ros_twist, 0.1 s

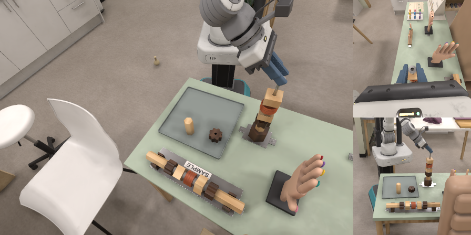R 571 170 303, 14 69 -71, 98 -20 0, 21. Camera 951 47 656, -52 -24 -82, -23 96 -14

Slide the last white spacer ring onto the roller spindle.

twist: {linear: {x: 0.002, y: 0.000, z: -0.005}, angular: {x: 0.00, y: 0.00, z: 0.00}}
gripper: {position: 0.000}
